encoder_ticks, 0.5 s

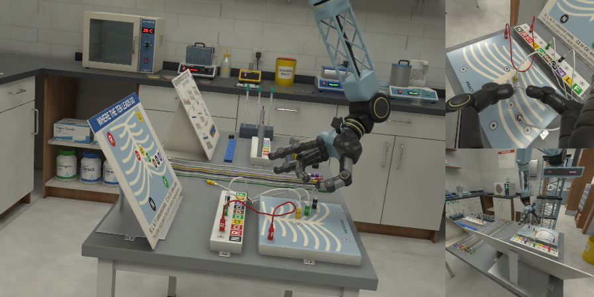R joints 26 81 -16 125 -59 -76 65, 473 -141 905, 62 43 -66, 63 -77 10, 20, tips 0 -23 158, 30 124 157, 0 21 160, -30 125 157. Torso joints 829. Camera 908 1137 1298, -15 -96 -24, -99 13 9
2347,2974,1862,3472,1377,1187,2791,20,0,-23,158,30,124,157,0,21,160,-30,125,157,829

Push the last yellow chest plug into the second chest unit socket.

2157,2834,1714,3399,1147,1447,2914,24,0,-25,158,30,124,157,0,23,160,-30,124,157,829
